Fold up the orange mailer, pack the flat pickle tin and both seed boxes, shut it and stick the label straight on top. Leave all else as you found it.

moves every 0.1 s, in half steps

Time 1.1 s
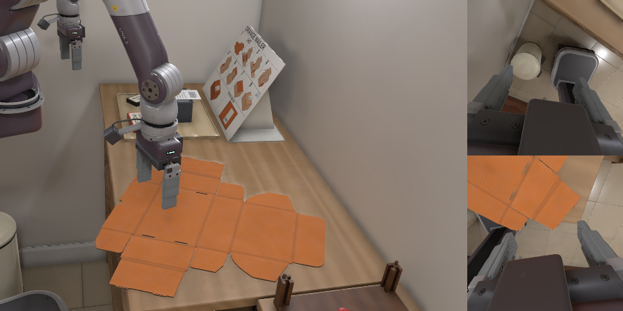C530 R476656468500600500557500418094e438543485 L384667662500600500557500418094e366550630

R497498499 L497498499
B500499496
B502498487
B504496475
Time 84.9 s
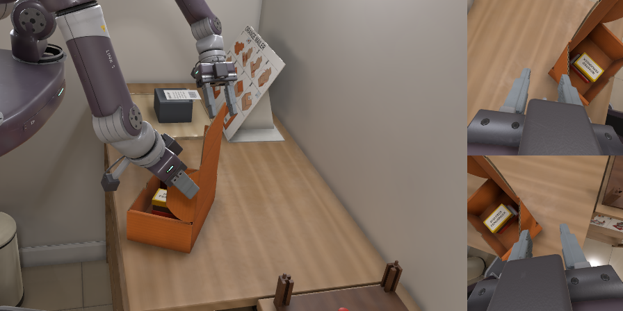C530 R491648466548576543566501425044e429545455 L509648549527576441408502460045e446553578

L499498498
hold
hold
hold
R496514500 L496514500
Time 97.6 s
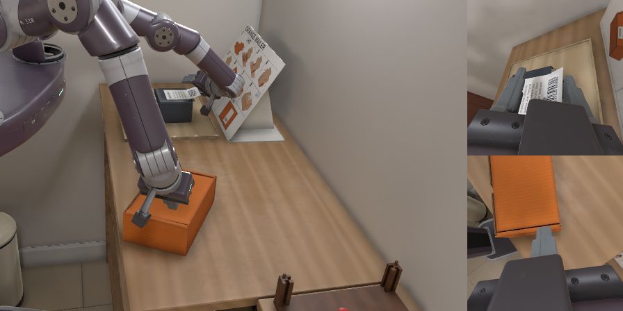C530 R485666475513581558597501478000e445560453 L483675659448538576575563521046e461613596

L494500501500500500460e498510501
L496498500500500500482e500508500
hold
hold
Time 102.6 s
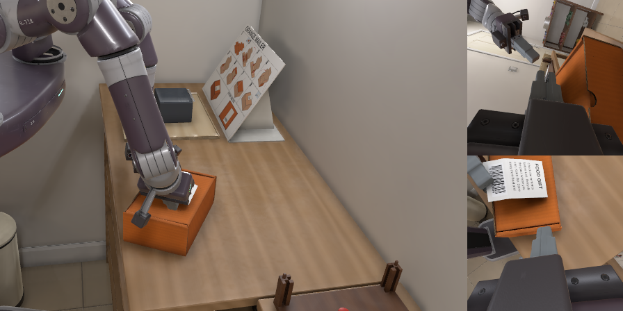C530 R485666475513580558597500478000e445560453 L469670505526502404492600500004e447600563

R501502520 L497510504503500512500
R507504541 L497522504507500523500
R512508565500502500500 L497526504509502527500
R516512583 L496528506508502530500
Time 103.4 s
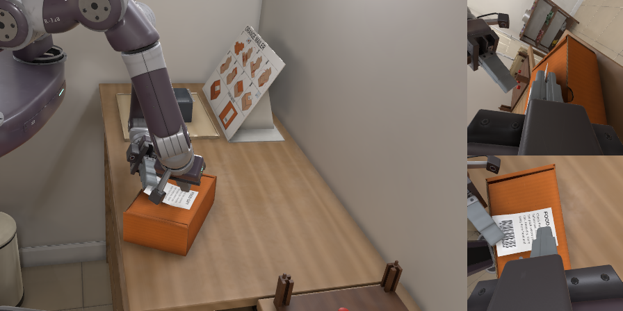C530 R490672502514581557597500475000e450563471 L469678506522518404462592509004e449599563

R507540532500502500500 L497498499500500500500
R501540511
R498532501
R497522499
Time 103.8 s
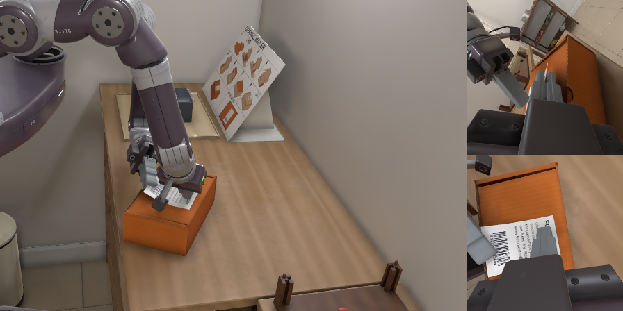C530 R491680506514581557597501475000e454571474 L469678506522518404462592509004e448599563

hold
R497510499500500500500 L496500502500500500510
L495498513500500500505
L492494529
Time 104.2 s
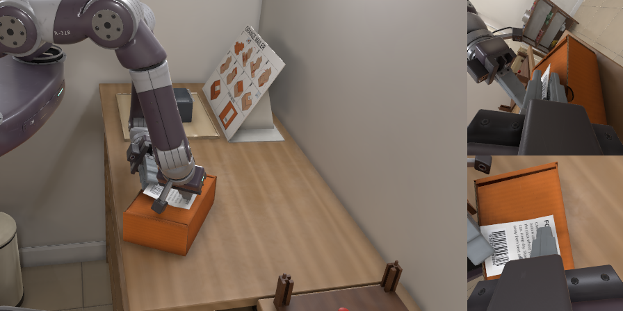C530 R491680506515580558597500475000e454571473 L469678506522518404462592509009e449599564

L490488545
L494482552500500500505
L501474566
L508466581500500500507
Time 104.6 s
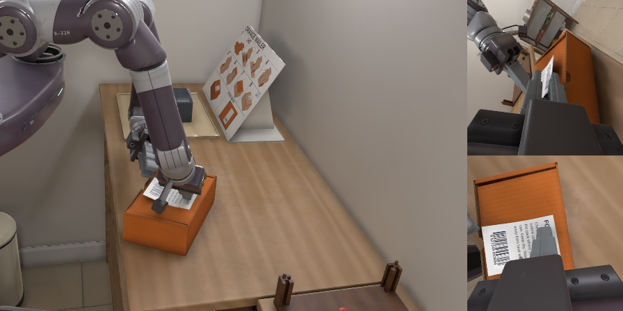C530 R491680506515580558597500475000e454571473 L467674519522518404462592509014e448595575

L510460590
L514458593500502500517
L519460591
R497508499 L521462590500500500522
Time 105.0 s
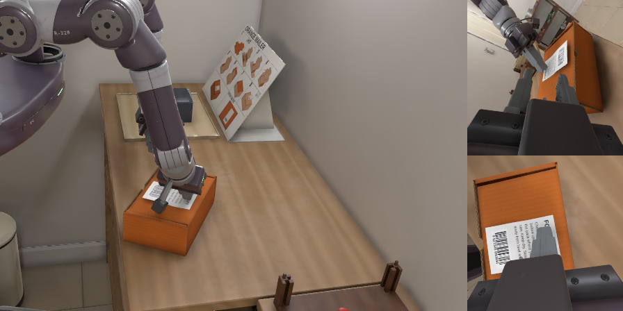C530 R492680506515580558597500475000e454571473 L470666539522518404462592509038e445588591

R497502499 L526464590
R494494501 L527466587500502500510
R479492503 L522472569
R464494508 L513480545
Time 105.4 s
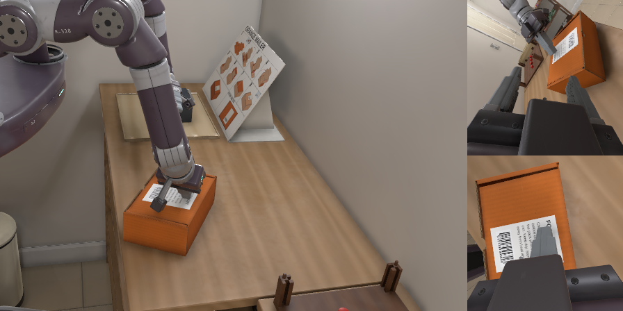C530 R490680507515581557597501475000e453570474 L476659557522519404462592509070e442583602

R456498510 L504488522
R458500509
R474508506
R489514501
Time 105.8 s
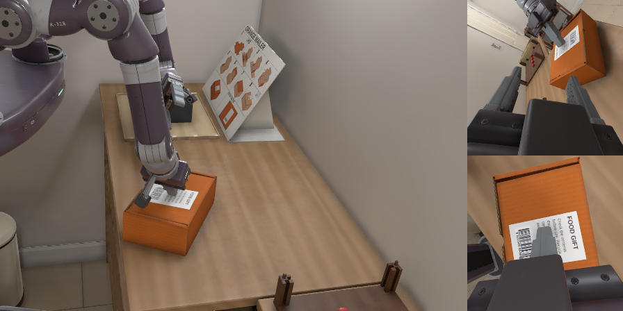C530 R482680509515581557597500475000e452568475 L476658560522518404462592509070e442583604

R497510499
hold
hold
hold
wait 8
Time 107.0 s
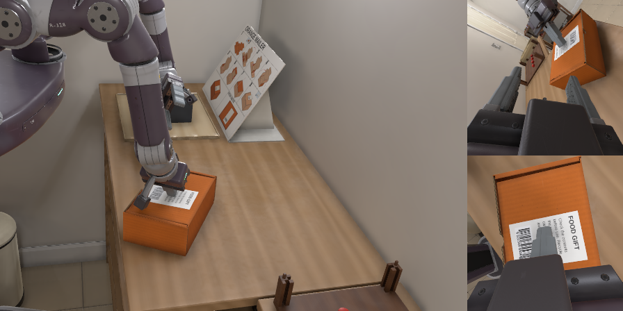C530 R482681509515580558597500475000e452569475 L476658560522518404462592509070e442583604

R497500499
R496494500
R481492502
R463494507
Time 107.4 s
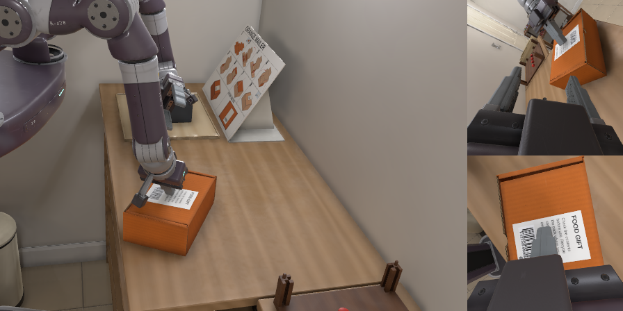C530 R480680509515581557597500475000e451567475 L477658560522519404462592509070e442583604

R454498511
R459500511 L497498499
R474508506
R489516501
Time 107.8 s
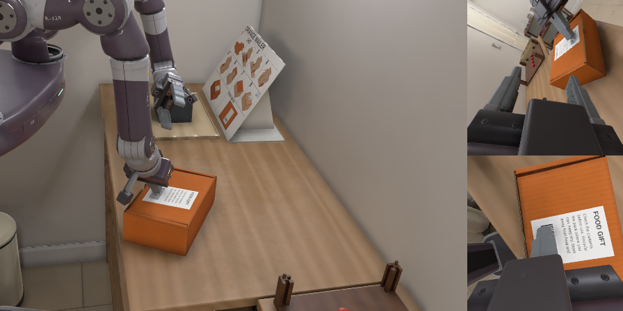C530 R473681511515581557597500475000e449567477 L476658560522518404462592509070e442583604

hold
R499510498
hold
hold
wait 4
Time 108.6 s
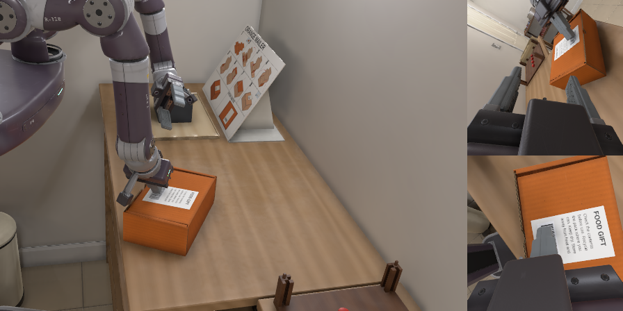C530 R473681511515580558597500475000e450567477 L476658560522518404462592509070e442583604

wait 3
L500500496
hold
hold
L499498498
hold
R499506498
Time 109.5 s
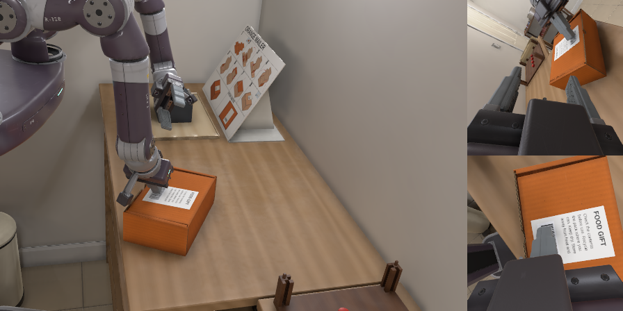C530 R473681511515580558597500475000e450567477 L476658560522518404462592509070e442583603

R499492498
R497472495498500501515
R492450475
R483440451500500500538
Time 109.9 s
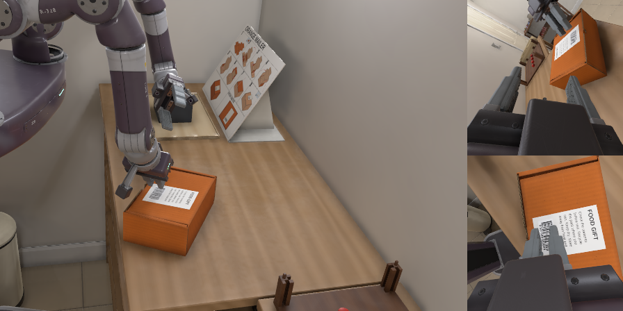C530 R472674507515581557597500475029e447562475 L477658560522518404462592509070e442583603

R478442431
R476452418500500500522
R475456412
R475460416500498500510
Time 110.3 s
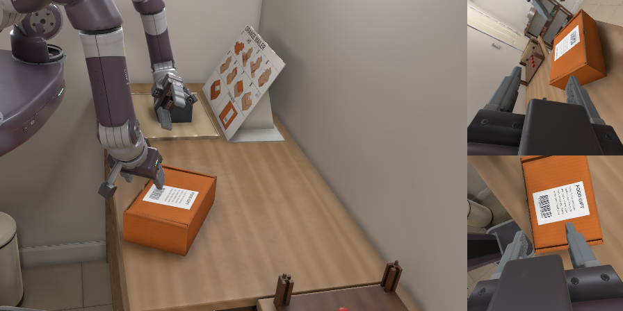C530 R468663490515581557597500474070e439552463 L476658560522518404462592509070e442583603

R479466434
R485478456
R491490478
hold
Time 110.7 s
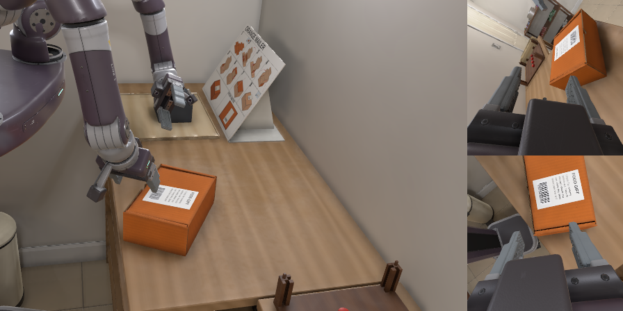C530 R465659482515581557597500475070e434548457 L476658560522519404462592509070e442583603

hold
hold
hold
R497498499
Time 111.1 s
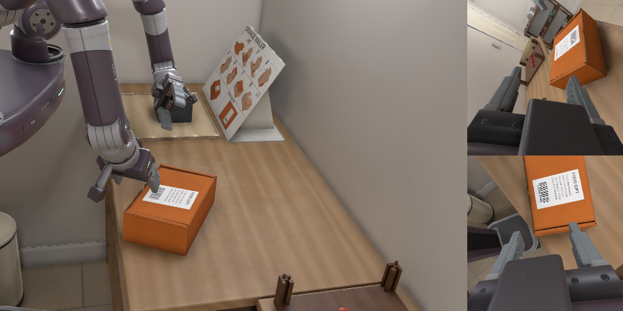C530 R465659482515581557597500475070e434548457 L476658560522519404462592509070e442583603

hold
hold
hold
hold
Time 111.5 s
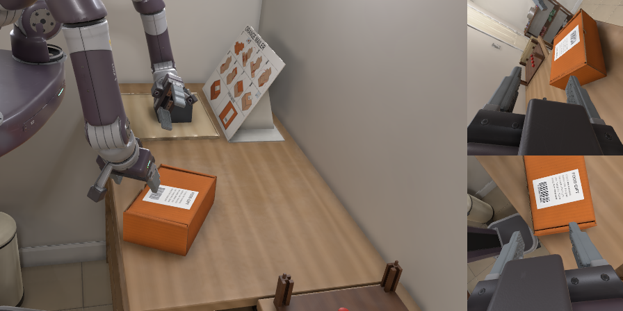C530 R465659482515581557597500475070e434548457 L476658560522519404462592509070e442583603

done
